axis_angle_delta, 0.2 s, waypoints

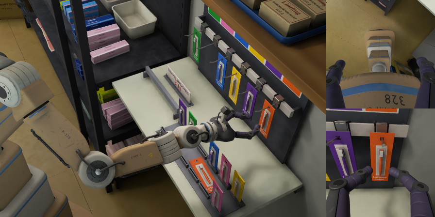R 391 -815 218, 77 -60 -20, -62 -79 0, 28, tips 0 -22 146, 0 22 147. L 283 -26 437, 0 0 -100, 0 -100 0, 126, tips 0 75 146, 0 -74 147. Base. Camera -442 -918 1124, 61 30 -73, 45 -89 1

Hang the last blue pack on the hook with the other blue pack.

right position: -3.6 3.0 -1.2; rotation: -0.64 -0.32 0.70 0.7; gripper: 2.8; thumb: 0.0 0.0 0.0; index: 0.0 0.0 0.0
left position: 0.0 0.0 0.0
base: 0.0 0.0 0.0
